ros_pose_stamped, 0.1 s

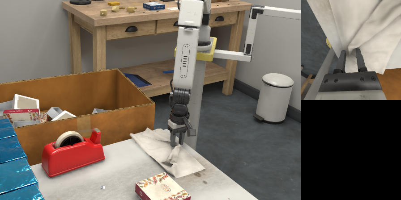R 492 0 773, 0 0 -100, 66 -75 0, 26. Camera 1634 124 1497, -88 -18 -44, -22 97 5
pose: {position: {x: 0.4917, y: 0.0002, z: 0.7732}, orientation: {x: 0.935, y: 0.355, z: -0.001, w: 0.001}}
gripper: {position: 0.0259}

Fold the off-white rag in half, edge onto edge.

pose: {position: {x: 0.4917, y: 0.0002, z: 0.7762}, orientation: {x: 0.935, y: 0.356, z: -0.001, w: 0.002}}
